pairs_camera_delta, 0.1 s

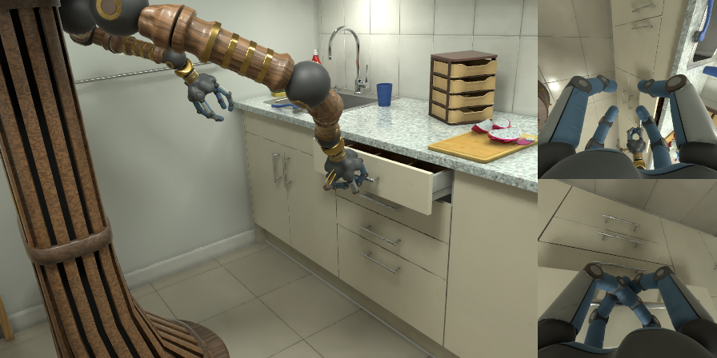R 305 30 1669, 42 60 68, -20 -67 71, 0, tips 0 4 132, -1 6 151, -13 5 151, 4 -9 153. L -190 -272 1871, 55 62 56, 8 -71 70, 57, tips 0 39 179, 38 0 179, 0 -39 179, -38 0 179. Base. Camera 1413, -8 -93 -35

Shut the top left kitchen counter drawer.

R: position x=+2 y=+1 z=+0 rotation rx=-0.1 ry=+0.1 rz=+0.4 grip=+16 thumb thumb_x=+0 thumb_y=-14 thumb_z=+25 index index_x=+19 index_y=-10 index_z=-124 middle middle_x=-3 middle_y=+31 middle_z=-127 ring ring_x=-37 ring_y=-2 ring_z=-130 | L: position x=+0 y=+0 z=+0 grip=-1 thumb thumb_x=+0 thumb_y=+0 thumb_z=+0 index index_x=+0 index_y=+0 index_z=+0 middle middle_x=+0 middle_y=+0 middle_z=+0 | base forward=+0 left=+0 turn_left=+0.0
